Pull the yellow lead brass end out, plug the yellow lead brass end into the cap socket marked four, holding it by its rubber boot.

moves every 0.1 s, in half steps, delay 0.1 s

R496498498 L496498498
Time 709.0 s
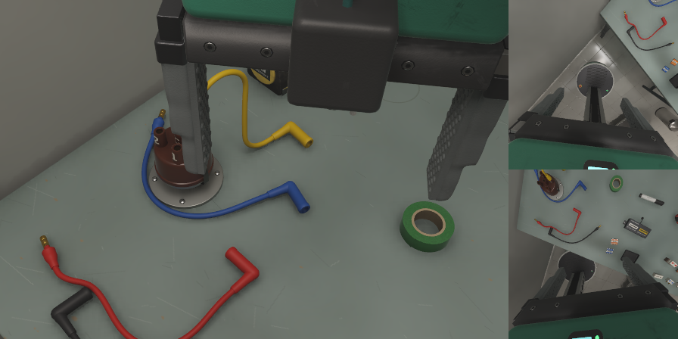C552 R506559299500600500599500487110e563522228 L396536271501600500599499487110e333417245

R497498499
R495502503503500501500
R492510513505500504500 L498500497
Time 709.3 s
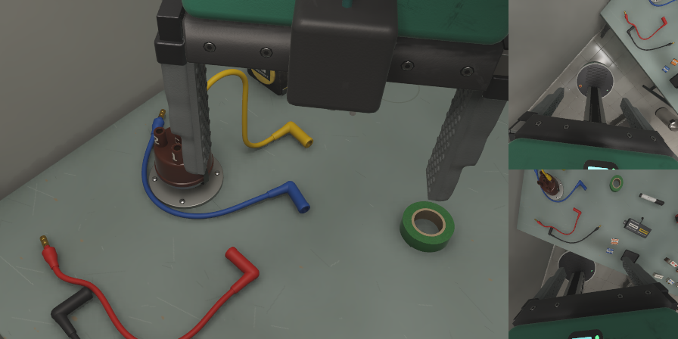C552 R506559299500600500599500487110e563522228 L396536271501600500599499487110e332417245

R487518523508500504500e499500506
R483524536512498507500e497500509
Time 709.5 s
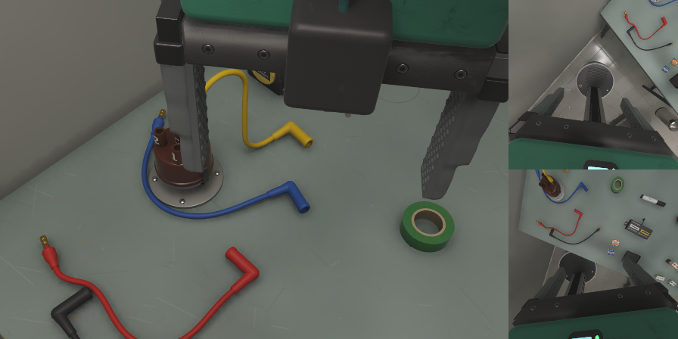C552 R506560301498600502599502487110e563523228 L396536271501600500599499487110e332417245

R480530545514498507500e494504513
R478540553518498509500e493506514
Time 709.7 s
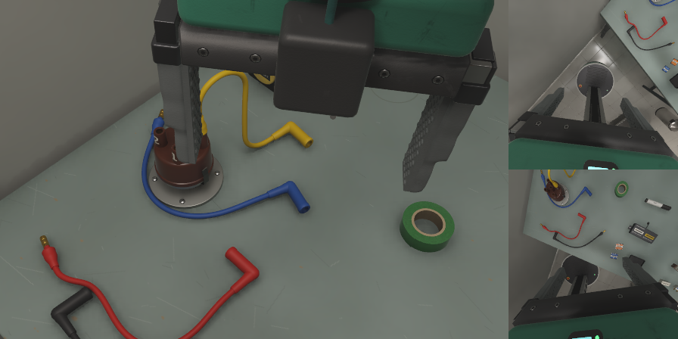C552 R504563305496600506599505488110e562523229 L396536271501600500599499487110e333417245

R478544560521498510500e494502513
R477548566524496511500e492502517
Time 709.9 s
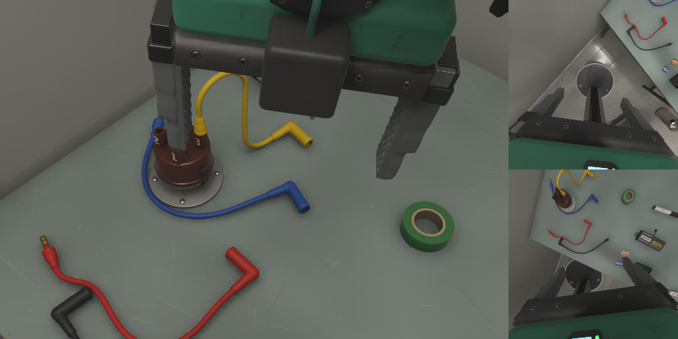C552 R503566309494599510599507488110e562523231 L396536271501600500599499487110e333417245

R477552570527494511500e492504517
R477554573531494510500e494504513
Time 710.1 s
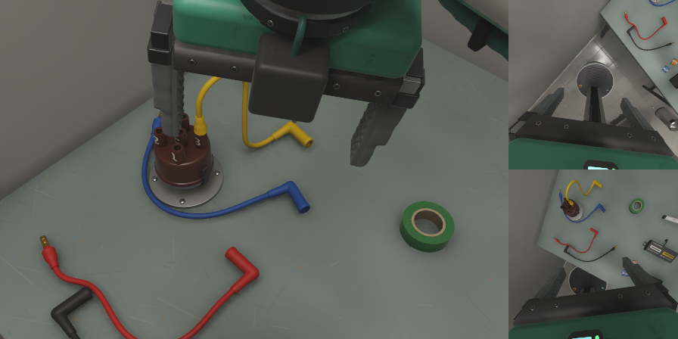C552 R500573318489597519599513491110e561523232 L396536271501600500599499487110e333417245

R480554574536492510500e493504514
R481554573536488507500e491506518
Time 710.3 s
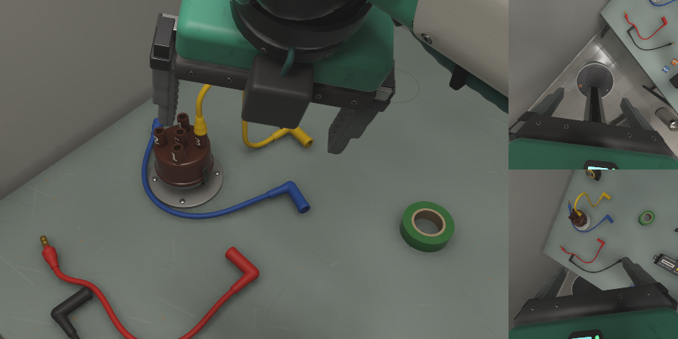C552 R498579326484594529598518495110e560524234 L396536271501600500599499487110e333417245

R482554570538486506500e491506518
R483550564538484506500e491504518
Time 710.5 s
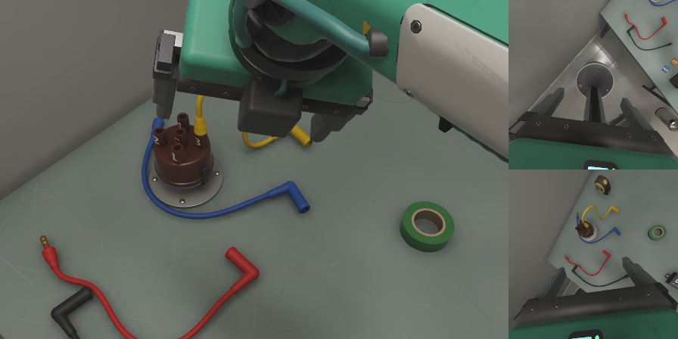C552 R496585334480589540598521502110e559524236 L396536271501600500599499487110e333417245

R485546556539482505500e489506519
R485544546538480503500e489506519
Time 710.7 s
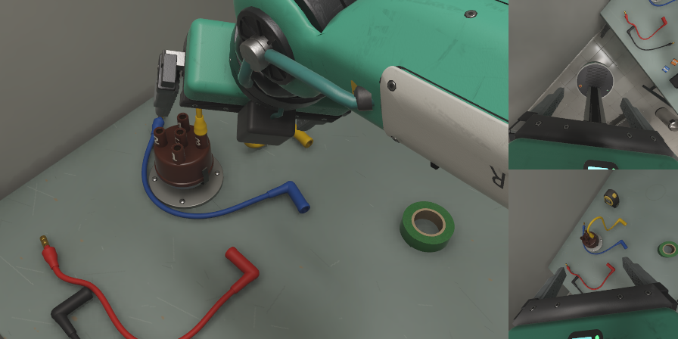C552 R494591341475582551597523511110e558525238 L396536271501600500599499487110e333417245

R486542536538478503500e489506519
R485536527537476502500e489504519
